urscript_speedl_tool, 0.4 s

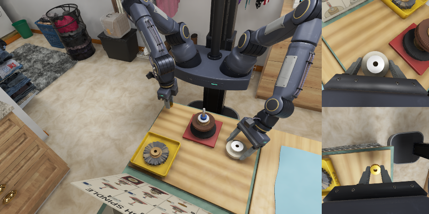R -43 683 642, 0 100 0, 44 0 90, 29. L 213 716 401, -55 82 -18, -32 0 95, 79. Base. Camera 752, -9 74 67, 99 12 0

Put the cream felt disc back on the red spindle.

speedl(in_tool([0.000, 0.000, 0.000, 0.00, 0.00, 0.00]), a=5) # right
rq_move(253) # right
speedl(in_tool([0.095, 0.038, -0.103, 0.00, 0.00, 0.00]), a=5) # left
rq_move(98) # left
set_base([0.000, 0.000, 0.000])
